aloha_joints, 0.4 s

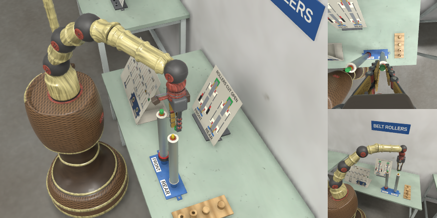R joints 28 32 10 55 0 82 -57, 672 -343 433, 1 0 -100, 47 -88 1, 17. Torso joints 171. Base. Camera 805 -1279 1539, -13 67 -73, 99 16 -3
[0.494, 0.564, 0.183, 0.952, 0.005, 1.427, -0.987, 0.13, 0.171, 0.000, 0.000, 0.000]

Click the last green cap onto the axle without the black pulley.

[0.498, 0.557, 0.190, 0.964, 0.005, 1.414, -0.991, 0.00, 0.170, 0.000, 0.000, 0.000]
